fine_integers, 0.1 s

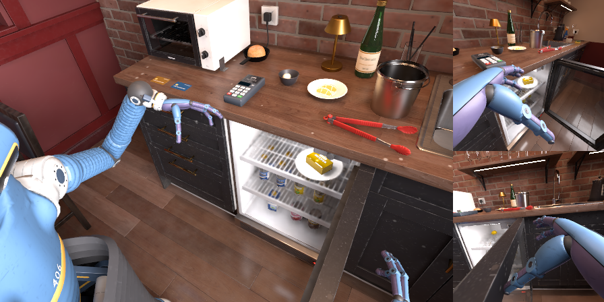R 823 -183 849, -19 83 -52, 85 41 34, 116, tips 13 -27 139, 26 143 127, 5 150 134, -11 110 138. L 536 404 923, 33 -66 -68, -94 -33 -13, 116, tips 14 27 138, 25 -143 127, 5 -150 134, -11 -109 138. Camera 551 -397 1533, 8 73 -67, 98 -19 -9
82338,-18257,84908,-10391,-20556,-9936,11620,1258,-2664,13866,2553,14262,12731,504,14961,13386,-1080,10951,13785,53617,40405,92251,20633,-15573,10165,11620,1440,2736,13803,2525,-14298,12730,511,-14971,13408,-1098,-10908,13788

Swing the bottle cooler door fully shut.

78055,-14417,84750,-11230,-20061,-9975,11620,1374,-2694,13879,2519,14226,12717,486,14887,13414,-1077,10941,13786,53620,40348,92299,20632,-15574,10160,11620,1440,2805,13850,2521,-14280,12769,505,-14971,13408,-1101,-10895,13789
